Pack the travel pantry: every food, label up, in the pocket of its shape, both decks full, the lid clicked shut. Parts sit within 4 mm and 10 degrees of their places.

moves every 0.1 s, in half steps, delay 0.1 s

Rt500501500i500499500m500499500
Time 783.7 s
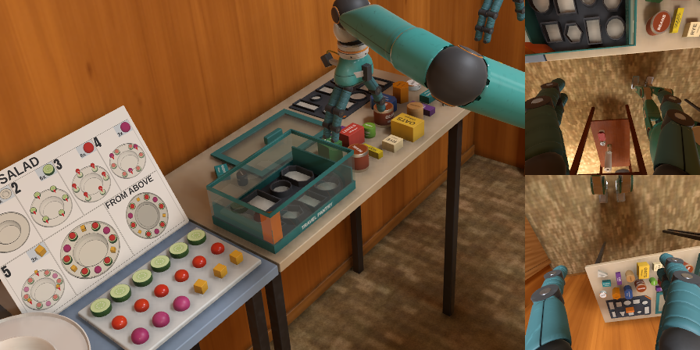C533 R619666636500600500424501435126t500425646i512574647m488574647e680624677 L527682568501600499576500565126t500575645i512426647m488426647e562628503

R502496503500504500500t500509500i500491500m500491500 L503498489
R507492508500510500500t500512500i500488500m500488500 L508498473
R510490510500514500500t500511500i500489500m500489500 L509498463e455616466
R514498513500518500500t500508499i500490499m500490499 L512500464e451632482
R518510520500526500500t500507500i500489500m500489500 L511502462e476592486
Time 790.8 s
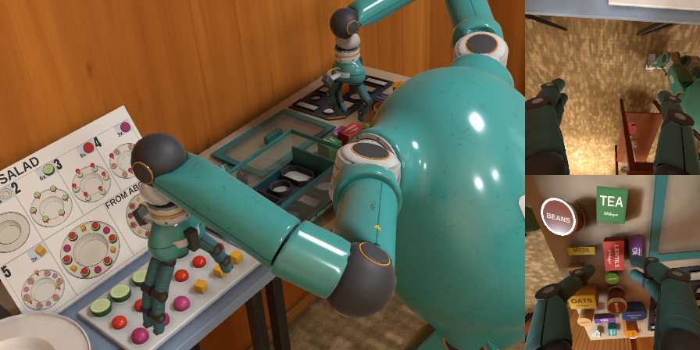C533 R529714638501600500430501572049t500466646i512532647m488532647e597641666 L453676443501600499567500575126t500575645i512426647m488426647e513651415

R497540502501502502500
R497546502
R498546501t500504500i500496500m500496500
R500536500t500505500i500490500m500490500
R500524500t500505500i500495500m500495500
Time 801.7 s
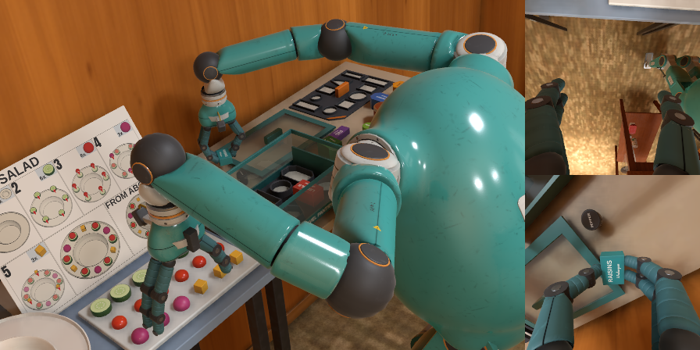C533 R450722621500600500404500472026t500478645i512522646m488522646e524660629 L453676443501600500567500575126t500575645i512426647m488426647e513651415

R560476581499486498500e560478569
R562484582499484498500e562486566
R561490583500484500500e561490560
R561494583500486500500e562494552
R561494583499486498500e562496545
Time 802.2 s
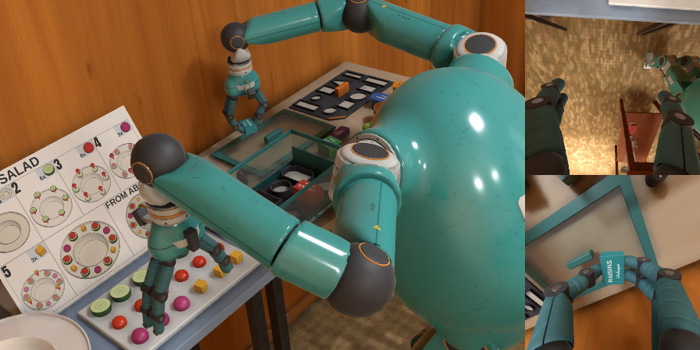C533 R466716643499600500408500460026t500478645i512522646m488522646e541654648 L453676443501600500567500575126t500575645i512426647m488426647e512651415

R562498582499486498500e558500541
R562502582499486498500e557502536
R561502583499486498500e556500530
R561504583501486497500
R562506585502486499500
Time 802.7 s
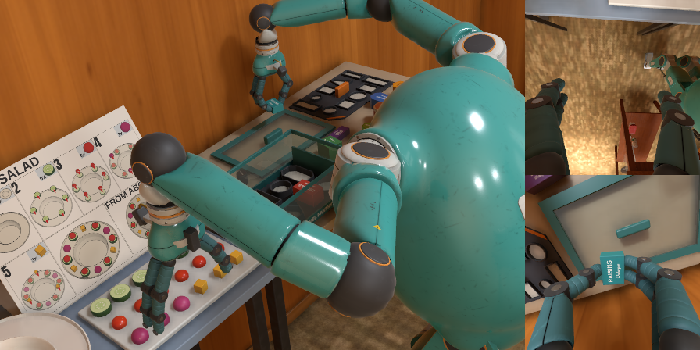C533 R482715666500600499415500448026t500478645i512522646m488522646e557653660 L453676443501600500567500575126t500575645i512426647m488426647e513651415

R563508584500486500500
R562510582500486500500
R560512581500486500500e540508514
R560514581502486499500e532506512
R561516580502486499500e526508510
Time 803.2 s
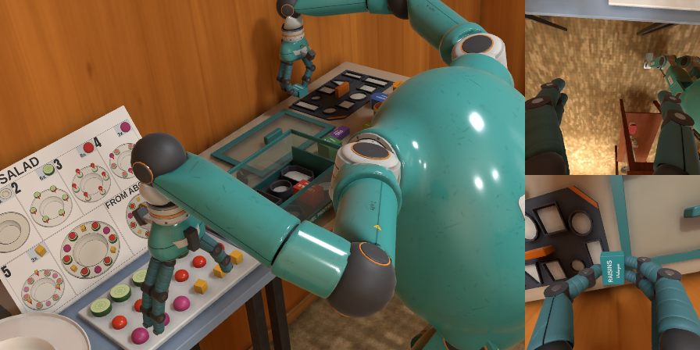C533 R499718690500600499423499436026t500478645i512522646m488522646e570656665 L453676443501600500567500575126t500575645i512426647m488426647e513651415

R561518580500486500500
R558522578500486500500
R554528571499486498500
R538528552502490499500
R525526532502494499500
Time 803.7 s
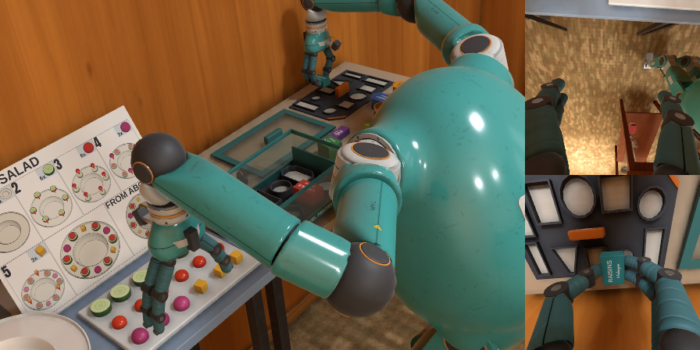C533 R515724711500600499432499427026t500478645i512522646m488522646e575661667 L453676443501600499567500575126t500575645i512426647m488426647e513651415

R512514516
hold
hold
hold
R500502500
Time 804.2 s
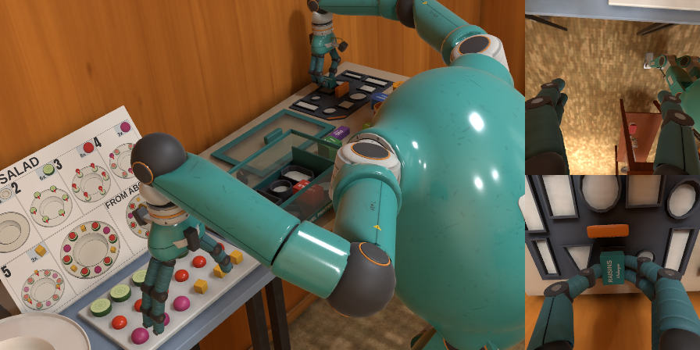C533 R518727716501600500434500425026t500478645i512522646m488522646e574663667 L453676443501600499567500575126t500575645i512426647m488426647e513651415

R499506498498502501500
R497510499
R497510499
R499510498
R500512500
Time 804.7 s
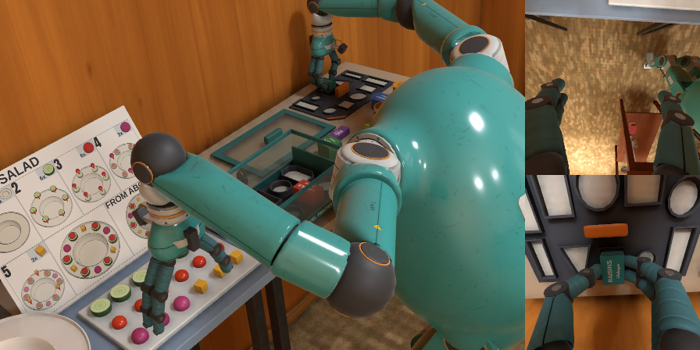C533 R517729716500600499433499425026t500478645i512522646m488522646e574664667 L453676443501600499567500575126t500575645i512426647m488426647e513651415

R501512502
R500510500t500509497i500492498m500492498
Rt500502500i500499500m500499500
R500502500t500499500i500501500m500501500
Rt500498500i500503500m500503500
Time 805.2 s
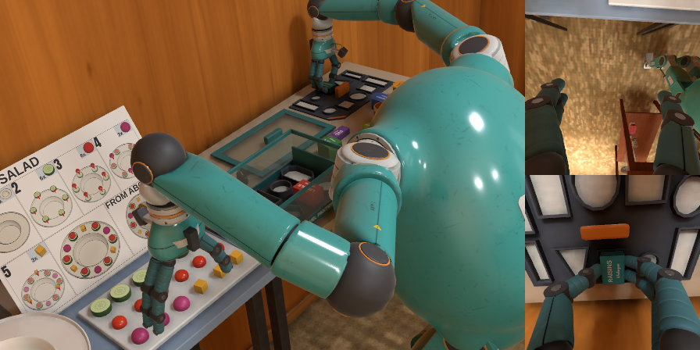C533 R518732716500600499433499425027t500478645i512522646m488522646e574666667 L453676443501600499567500575126t500575645i512426647m488426647e512651415

Rt500497500i500503500m500503500
hold
Rt500498500i500501500m500501500
Rt500498500
hold
Rm500501500
hold
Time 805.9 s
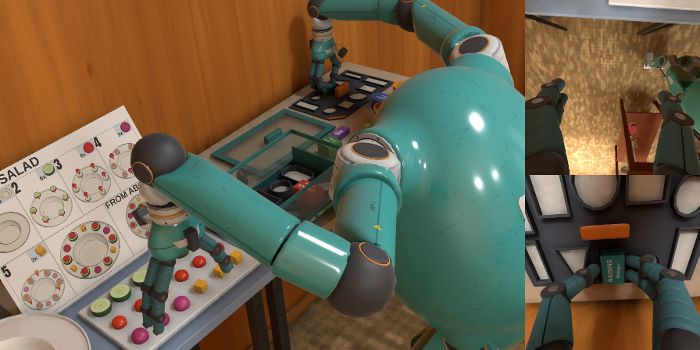C533 R518732716500600499433499425036t500473645i512526647m488526647e574666667 L453676443501600499567500575126t500575645i512426647m488426647e513651415

Ri500501500
hold
R500494500t500493500i500507500m500506500
R503478501t500492500i500508500m500508500
R513460499500506500500
R536448494500514500500e548458507
R558448493500522500500
R576464492500530500500
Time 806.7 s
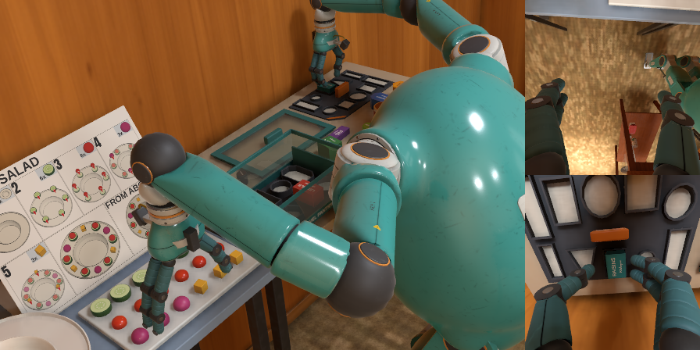C533 R521724715500600499430500429051t500466645i512534647m488534647e579660668 L453676443501600499567500575126t500575645i512426647m488426647e513651415

R586486490500532500500
R591500490500534500500
R591506490498534501500
R593512489498532501500
R594516488500530500500
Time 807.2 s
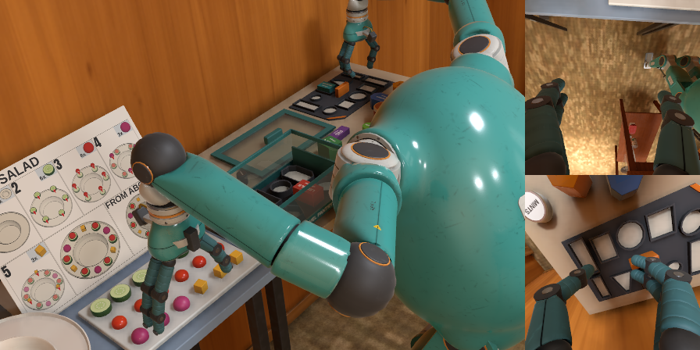C533 R545720713500600499412499453052t500465645i512534647m488534647e604654668 L453676443501600500567500575126t500575645i512426647m488426647e513651415

R594520488500528500500
R593520489500526500500
R588518489500522500500
R579514490500516500500
R562508492500510500500
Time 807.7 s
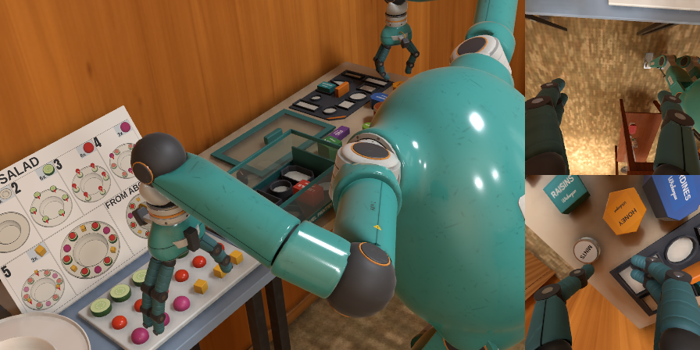C533 R570725710499600500403499478052t500465645i512534647m488534647e626651662 L453676443501600500567500575126t500575645i512426647m488426647e513651415

R539504496
R518502499500502500500
hold
hold
R499512498
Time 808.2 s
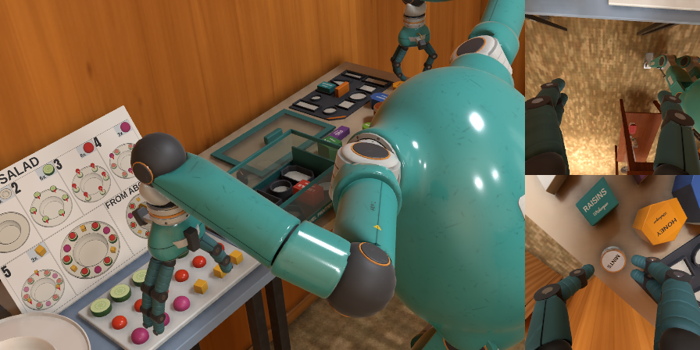C533 R580727709499600500401499483052t500465645i512534647m488534647e632649658 L453676443501600499567500575126t500575645i512426647m488426647e513651415

R499524498497500499500
R499528498
R499526498t500504500i500496500m500496500
R500520500t500505500i500490500m500490500
R500514500i500495500m500494500
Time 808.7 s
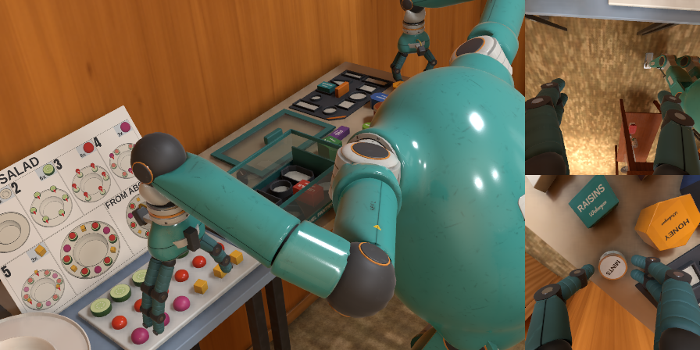C533 R579732709499600499401499483051t500466645i512534647m488534647e631650659 L453676443501600499567500575126t500575645i512426647m488426647e513651415

Rt500505500i500495500m500495500
R500502500t500505500i500496500m500496500
Rt500505500
Rt500506499i500495499m500494499
Rt500513496i500491497m500490497
Rt500515495i500489497m500488496
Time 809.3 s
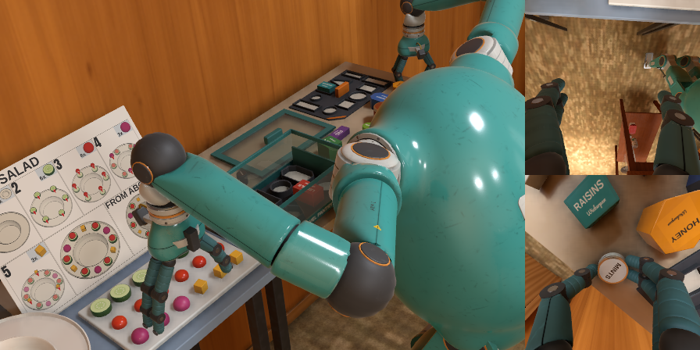C533 R579734709499600499401499483037t500472646i512526647m488527647e631651660 L453676443501600499567500575126t500575645i512426647m488426647e513651415

R500498500t500512496i500491498m500490497
R500480500t500513496i500490497m500489497
R496460500500498500500i500490498
R482438496500490500500
R461426492500482500500
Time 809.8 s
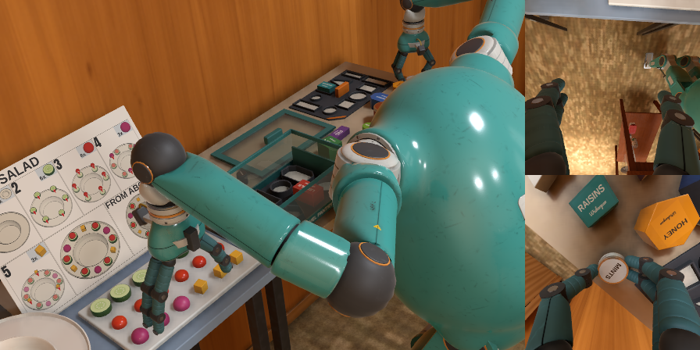C533 R579730709499600499402499482035t500473645i512525646m488526646e631650659 L453676443501600499567500575126t500575645i512426647m488426647e513651415

R441440490500474500500
R427464488500468500500t500512497e460498518
R422486489499464498500i500491498e450500521
R421500487499464498500m500490498
R422512484500464500500
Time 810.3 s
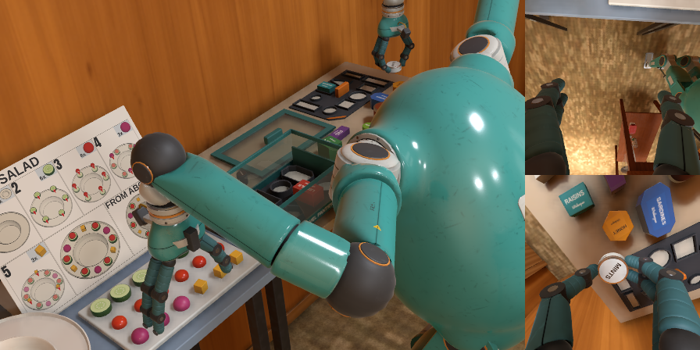C533 R563717706500600499409499457035t500473645i512525647m488526646e623649662 L453676443501600499567500575126t500575645i512426647m488426647e512651415

R423520486500464500500t500511497
R424532488500464500500i500492498
R429540488500468500500
R451542491501478502500m500491498
R474538494501486502500
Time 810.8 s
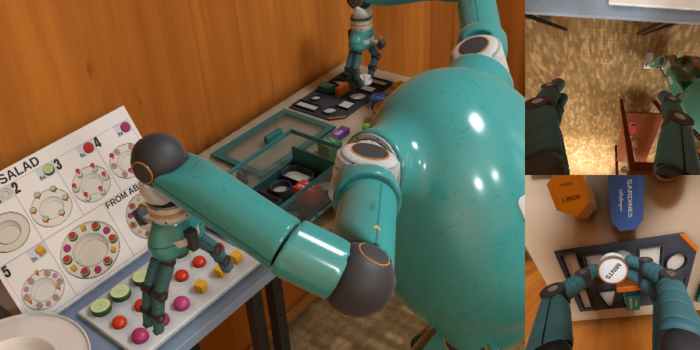C533 R542723702501600499429500430035t500473645i512525647m488526647e608654668 L453676443501600499567500575126t500575645i512426647m488426647e513651415

R490522499
Rt500510497
hold
hold
R502502499
R503504501
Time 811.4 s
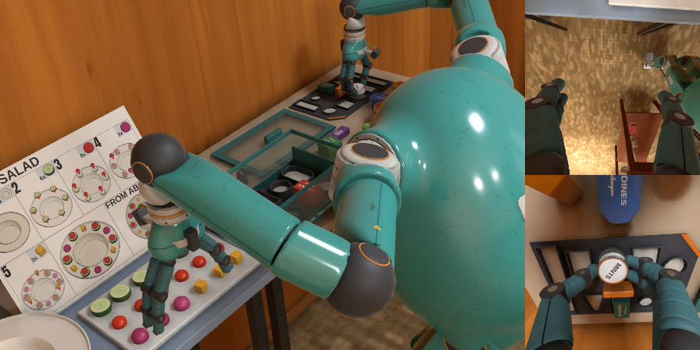C533 R539729701500600499433500426035t500473645i512525647m488526647e605656669 L453676443501600499567500575126t500575645i512426647m488426647e512651415

R501508502
R500510500
R500510500
R502510499
R502510499t500506499i500495499m500494499
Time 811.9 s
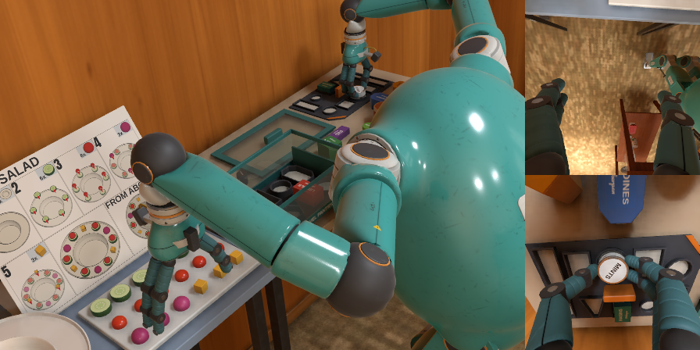C533 R539731701500600499433500426035t500473645i512525647m488526647e605657669 L453676443501600499567500575126t500575645i512426647m488426647e512651415

R500506500t500501500i500499500m500499500
Rt500499500i500501500m500501500
Rt500498500i500503500m500503500
Rt500497500i500504500m500505500
Ri500505500
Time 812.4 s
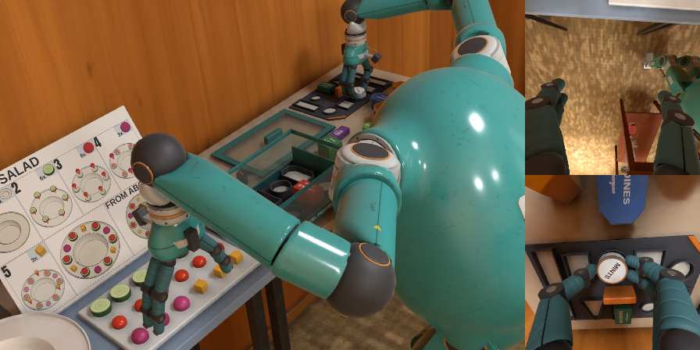C533 R539732701500600499433499426039t500470646i512526646m488526646e605657669 L453676443501600499567500575126t500575645i512426647m488426647e512651415

Rt500497499i500505500m500505500
Ri500503500m500502500
Rt500497500i500501500
hold
Rt500501500
hold
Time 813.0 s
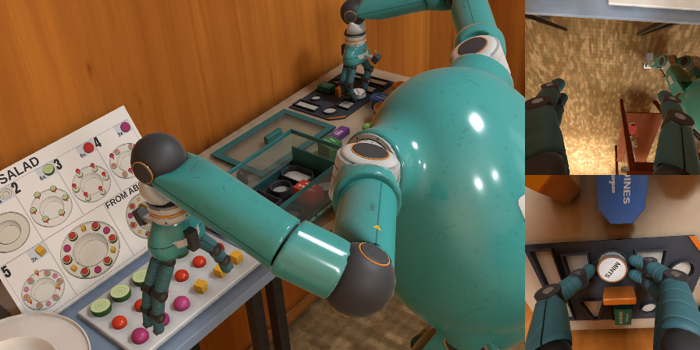C533 R539732701500600499433500426046t500467645i512530647m488531646e605657669 L453676443501600499567500575126t500575645i512426647m488426647e512651415

Rt500502500
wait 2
R500484500
R505466497t500499500i500496500m500496500
R522454483t500504499
R542450469t500513497i500490498m500490498
R559456458t500504500i500498500m500498500e569466475
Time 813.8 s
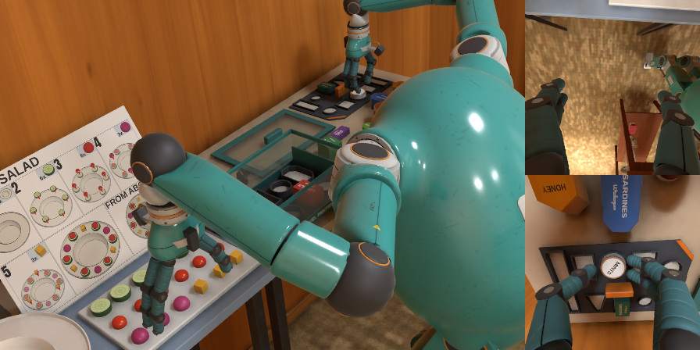C533 R543724698500600500433500426041t500469645i512527646m488528646e608655668 L453676443501600499567500575126t500575645i512426647m488426647e512651415

R567470453498502501500t500506499i500494499m500494499e576470471
R573482450t500496502i500503501m500502501e577474466
R573490447m500502501
R573494447
R573500447499502498500
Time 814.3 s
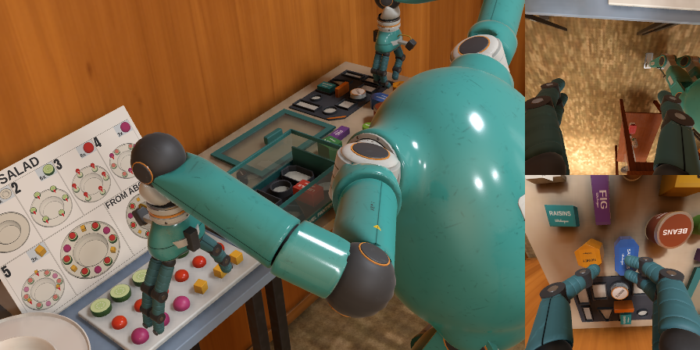C533 R562718685499600500432499426035t500473645i512525646m488525646e629647659 L453676443501600499567500575126t500575645i512426647m488426647e512651415

R570510449
R564518455
R547526469
R525526483
R509516492500500500500
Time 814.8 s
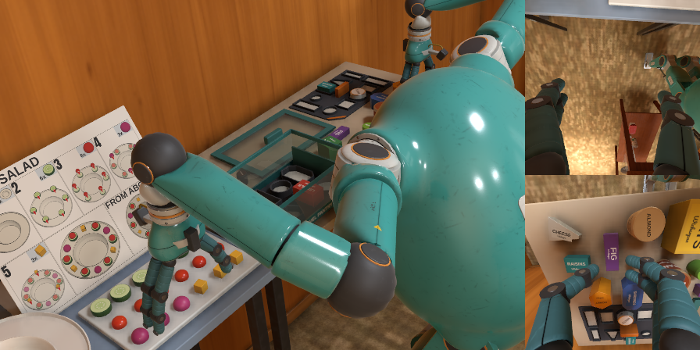C533 R578723674500600499432499427036t500472646i512526647m488526647e645643648 L453676443501600500567500575126t500575645i512426647m488426647e513651415

hold
hold
hold
R500518500
R502534499498502501500
R502538499
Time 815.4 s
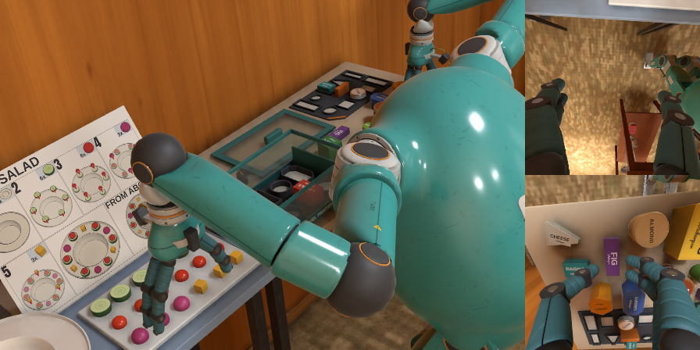C533 R579725673500600499432499427037t500472646i512526647m488526647e645643647 L453676443501600500567500575126t500575645i512426647m488426647e513651415

R500536500t500504500i500496500m500495500
R500528500t500510500i500490500
R500518500t500505500i500495500m500495500
R500510500t500505500i500495500m500494500
Rt500501500i500499500m500495500
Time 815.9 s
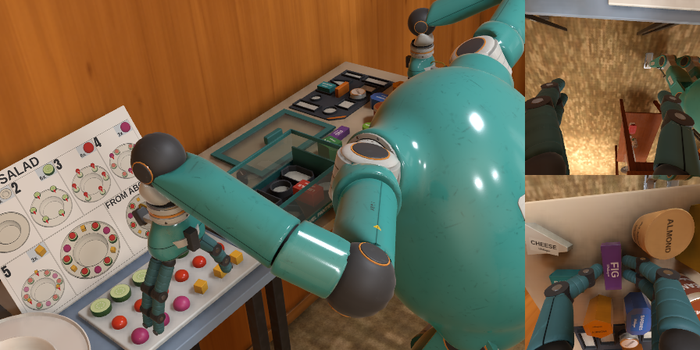C533 R579734673499600499431498428025t500479646i512520647m488522647e643644649 L453676443501600499567500575126t500575645i512426647m488426647e513651415

Rt500508497i500494498m500495498
Rt500516494i500488496m500490496
Rt500520492i500485495m500487495
Rt500518493i500486495
R500496500
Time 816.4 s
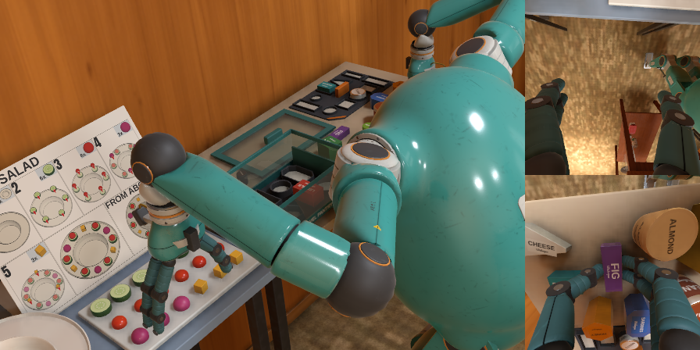C533 R579734673499600499431498428021t500481645i512519646m488519646e643644649 L453676443501600499567500575126t500575645i512426647m488426647e513651415

R500482500
R498462504t500516494
R493438513
R489424525m500488496
R477428545
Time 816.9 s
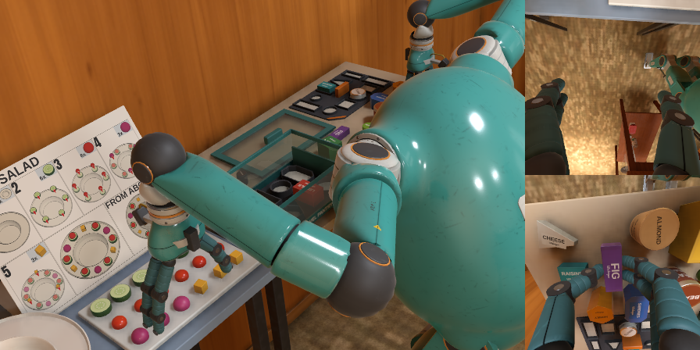C533 R578726674499600499431499428020t500481645i512519646m488519646e645643648 L453676443501600499567500575126t500575645i512426647m488426647e513651415

R467440564
R461462577
R458486584500498500500
R457504586
R459518585e430518542
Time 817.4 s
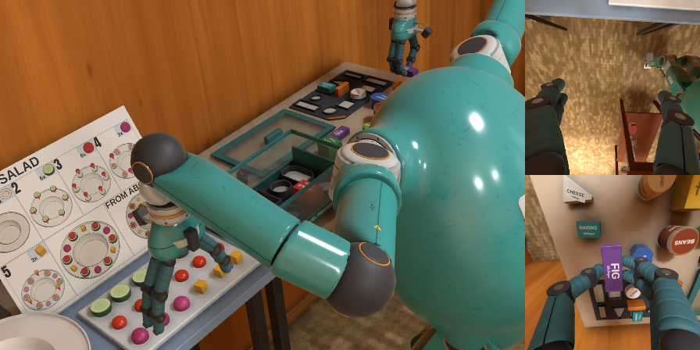C533 R569713692499600498432498427020t500481645i512519646m488519646e635646656 L453676443501600499567500575126t500575645i512426647m488426647e513651415

R460530584
R459536583502498499500
R464548575
R470552565
R480550546
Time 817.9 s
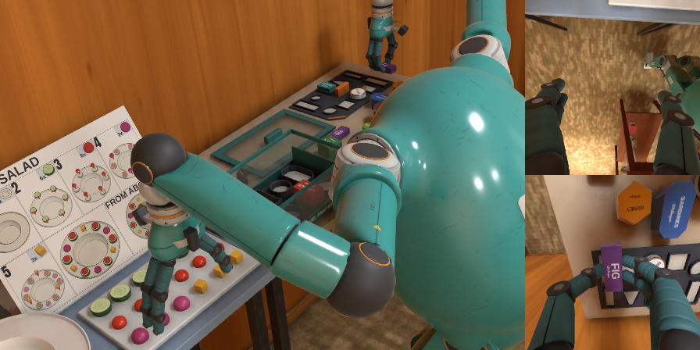C533 R558721714499600498432498426020t500481645i512519646m488519646e614653666 L453676443501600499567500575126t500575645i512426647m488426647e513651415

R489540525
R497522511
hold
R500502500
hold
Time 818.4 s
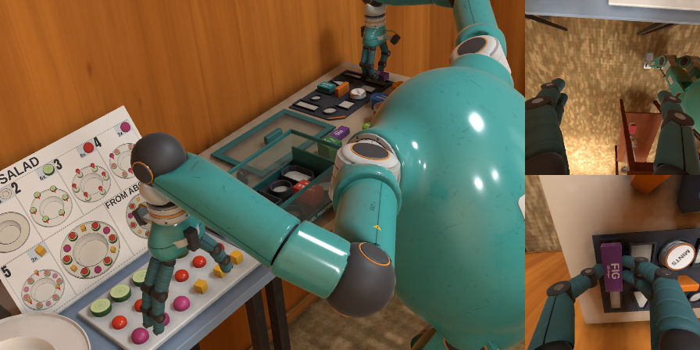C533 R555729721499600498432498426020t500481645i512519646m488519646e606658669 L453676443501600499567500575126t500575645i512426647m488426647e513651415

hold
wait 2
R498504501
R498508501
R498510501
R501510502
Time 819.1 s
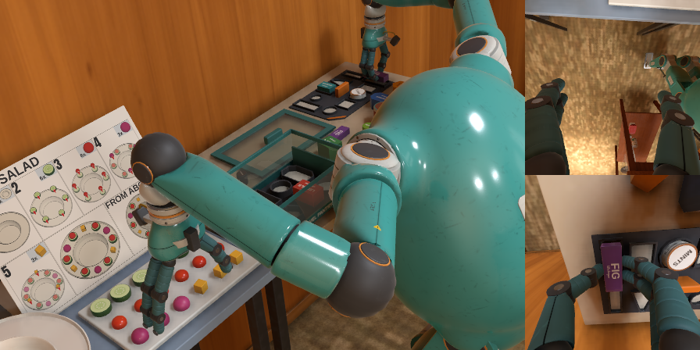C533 R554730721499600499432498426020t500481645i512519646m488519646e606659669 L453676443501600499567500575126t500575645i512426647m488426647e513651415

R501510502
R500508500t500508497i500493498m500493498
Rt500501500i500499500m500499500
R500504500t500499500i500501500m500502500
R500504500498500501500t500498500i500503500m500503500
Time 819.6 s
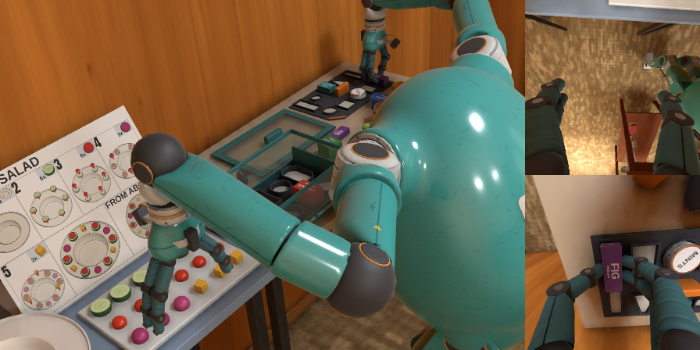C533 R554732721499600499432498426021t500480645i512519646m488519646e606660669 L453676443501600500567500575126t500575645i512426647m488426647e513651415

Rt500498499i500504500m500504500
hold
hold
Rt500499500
Rt500499500
Ri500501500
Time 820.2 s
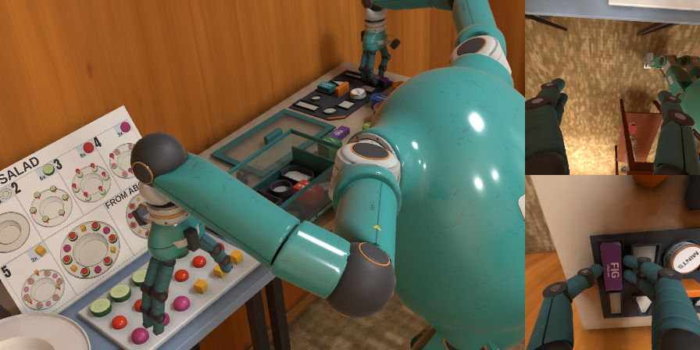C533 R554732721499600498432498426029t500476645i512523646m488523646e606660669 L453676443501600499567500575126t500575645i512426647m488426647e512651415

hold
Rt500499500
hold
R502492499t500491500i500508500m500509500
R506478494t500486500i500513500m500514500
R516462484500502500500
R531448469m500508500
R543444455503502501500
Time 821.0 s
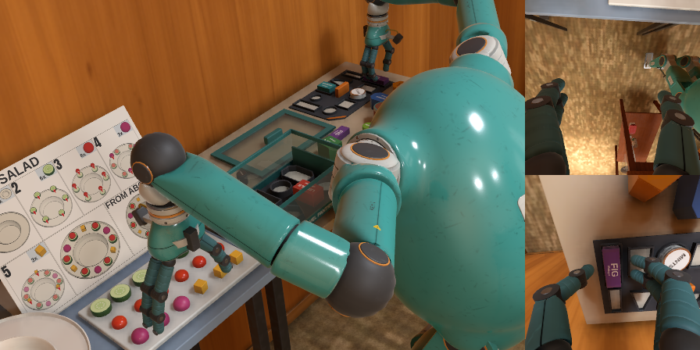C533 R557726719499600498432498427053t500464645i512534646m488535646e609657668 L453676443501600499567500575126t500575645i512426647m488426647e512651415

R554450444500504500500
R561460441500504500500
R563468437500504500500
R566480433
R566496433497504499500
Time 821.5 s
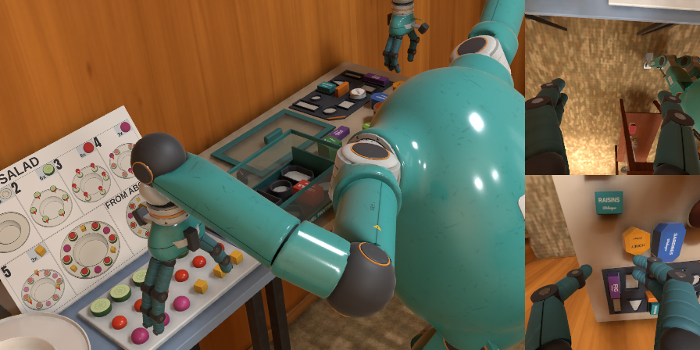C533 R573715703498600500429499429057t500462645i512536646m488536646e631648659 L453676443501600499567500575126t500575645i512426647m488426647e513651415

R560516439
R549542449500504500500
R537554463
R520548482
R507534496
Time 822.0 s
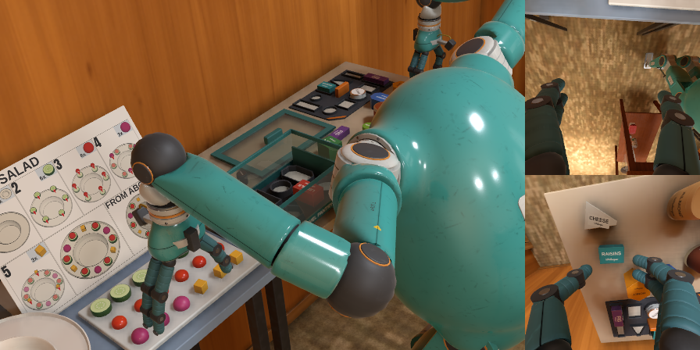C533 R587724689499600500427499431057t500462645i512536646m488536646e645642647 L453676443501600500567500575126t500575645i512426647m488426647e513651415

R502516499
hold
hold
hold
R500512500
